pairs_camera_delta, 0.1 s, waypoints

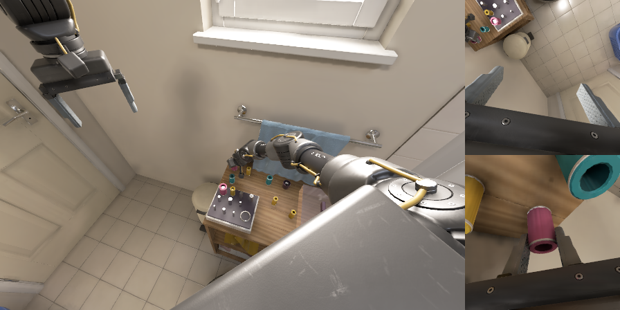R 12 54 1032, -19 21 96, -93 29 -25, 37. L -297 -98 403, 0 65 76, -88 36 -31, 110. Base. Camera 866, 0 -65 -76

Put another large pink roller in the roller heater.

R: position x=+4 y=-7 z=-23 rotation rx=+0.1 ry=+0.0 rz=+0.0 grip=-36 | L: position x=+0 y=+0 z=+0 | base forward=+0 left=+0 turn_left=+0.0
